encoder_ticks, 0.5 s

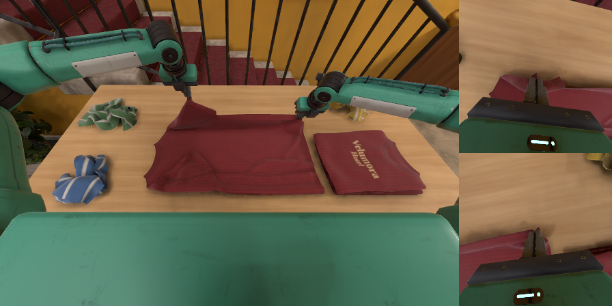R joints 92 57 -105 106 69 -64 -125, 634 -317 893, 37 0 -93, 0 -100 0, 3. L joints 98 40 -94 105 78 -81 -114, 634 162 1010, 34 0 -94, -1 -100 0, 3. Torso joints 606. Base. Head 0 57. Camera 125 -1 1383, 54 0 -84, 0 -100 0
3098,2700,858,3259,2836,1318,629,3,3166,2501,975,3247,2938,1126,756,3,606,0,0,2048,2049,2701

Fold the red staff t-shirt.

3098,2699,857,3258,2836,1318,629,2,3166,2500,975,3246,2938,1126,755,2,606,-74,0,2048,2049,2699
